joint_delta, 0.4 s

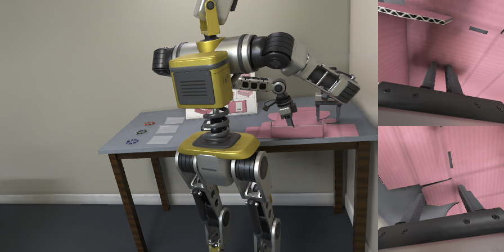R joints 40 37 -40 72 52 -89 8, 497 -307 22, 0 4 -100, -18 98 4, 71. L joints 61 -11 -95 65 63 -67 1, 376 -171 16, 4 -20 -98, 98 19 0, 20. Torso joints 470. Base. Camera -883 -475 571, 77 53 -35, 50 -85 -17

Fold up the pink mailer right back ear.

R507504508520516476507498 L488496493481497514491500 T499 B500500500
